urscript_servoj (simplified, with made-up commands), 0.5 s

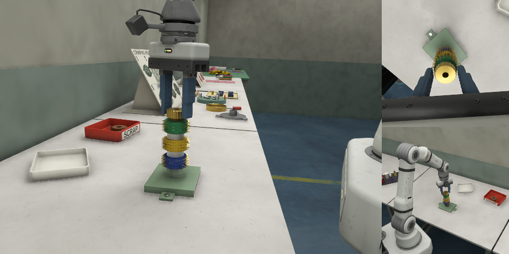R joints -20 17 120 0 43 124, 468 148 149, 0 0 -100, 97 -24 0, 44. Torso joints 478. Camera 196 607 254, 45 -86 -25, -88 -47 4
servoj([-0.3490, 0.3022, 2.0950, -0.0016, 0.7451, 2.1678])
rq_move(153)
set_torso([0.478])

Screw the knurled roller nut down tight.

servoj([-0.3451, 0.3014, 2.0951, 0.0046, 0.7470, 1.0516])
